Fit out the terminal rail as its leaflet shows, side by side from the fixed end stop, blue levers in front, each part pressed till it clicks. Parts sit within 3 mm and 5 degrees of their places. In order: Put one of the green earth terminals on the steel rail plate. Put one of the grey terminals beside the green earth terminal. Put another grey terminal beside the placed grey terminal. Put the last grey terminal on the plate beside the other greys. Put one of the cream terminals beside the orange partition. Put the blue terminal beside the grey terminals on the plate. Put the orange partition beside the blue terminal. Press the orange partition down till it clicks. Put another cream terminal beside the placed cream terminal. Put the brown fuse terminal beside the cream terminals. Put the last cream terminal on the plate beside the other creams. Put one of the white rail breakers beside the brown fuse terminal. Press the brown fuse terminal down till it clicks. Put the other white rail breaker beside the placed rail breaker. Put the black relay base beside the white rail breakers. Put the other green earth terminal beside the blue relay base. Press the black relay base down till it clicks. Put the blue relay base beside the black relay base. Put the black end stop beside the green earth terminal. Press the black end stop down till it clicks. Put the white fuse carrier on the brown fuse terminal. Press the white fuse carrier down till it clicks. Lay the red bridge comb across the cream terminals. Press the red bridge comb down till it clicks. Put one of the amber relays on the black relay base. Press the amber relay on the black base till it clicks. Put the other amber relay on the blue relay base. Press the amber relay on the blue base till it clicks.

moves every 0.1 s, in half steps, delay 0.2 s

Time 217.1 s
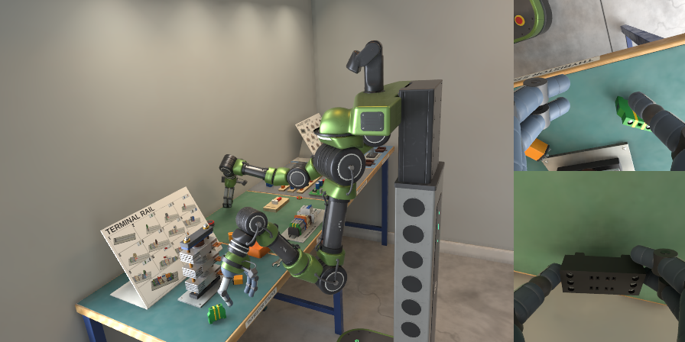C517 R449671698483599504487502401062t500460645i512534646m488544647e537630649 L469666493497600506422502437053t500535646i512466647m488465646e540673520

Rt500509499i500499500m500487499 L450512504512500508500
Rt500506499i500504500m500488499 L477510503506500504500
Rt500504500i500506501m500490500
Rt500503500i500505501m500491500
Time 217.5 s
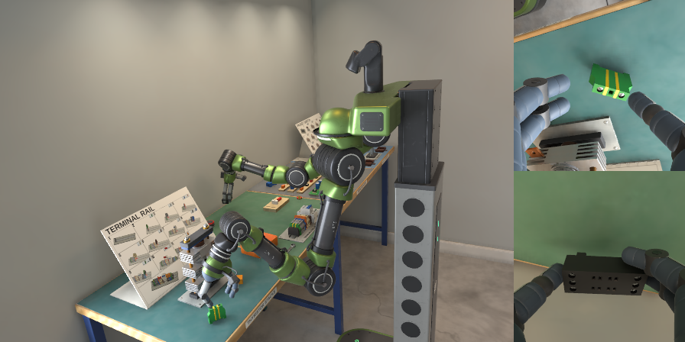C517 R449667698483599504487502401059t500462645i512530646m488545647e537629650 L458667493493599515422504438053t500535646i512466647m488465646e534671518

Rt500502500i500504501
Rm500492500
Rt500505500i500500499m500489500 L499500503
Rt500508499i500498499m500488499 L485510511
Rt500510499i500496500m500487499 L472522516
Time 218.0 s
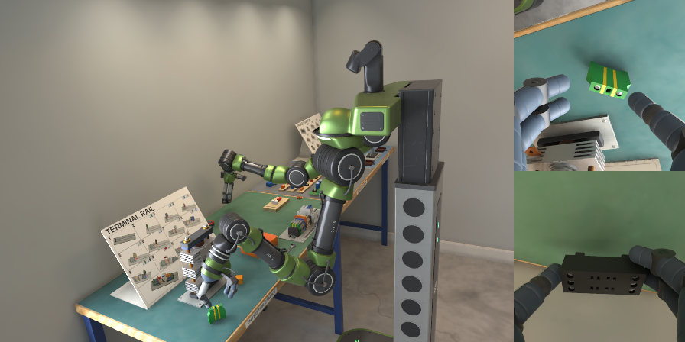C517 R449667698483599504487502401063t500460645i512535647m488544647e537629650 L458667493492599515422504438053t500535646i512466647m488465646e534671518

Ri500497500 L474530515
Rt500509499m500489499 L484532509t500497500i500503500m500503500
Rt500507499i500501500m500490499 L497526503t500493498i500505499m500505499
R504498500t500505499i500503500m500491499 L503522501t500497500i500503500m500503500
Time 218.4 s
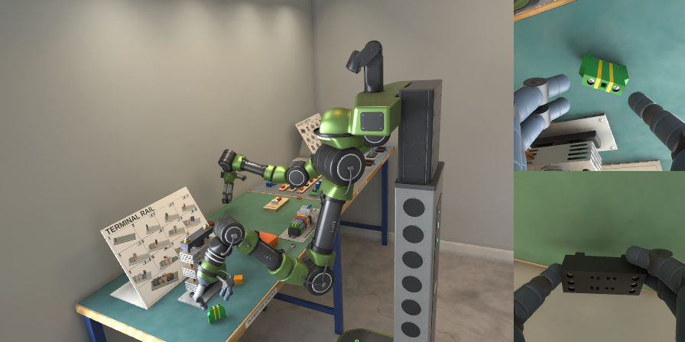C517 R449667698483599504487502401060t500460645i512531646m488544647e537629650 L453672495493599515422504438052t500535646i512466647m488466646e534671519

Rt500504500m500492500 L503514501t500495500i500505500m500504500
Rt500503500i500503500 L503510501t500496501m500504501
Rt500504500 L500504500t500496500i500505500m500504500
Rt500507499i500499500m500488499 L499500498t500496500i500504500m500505500
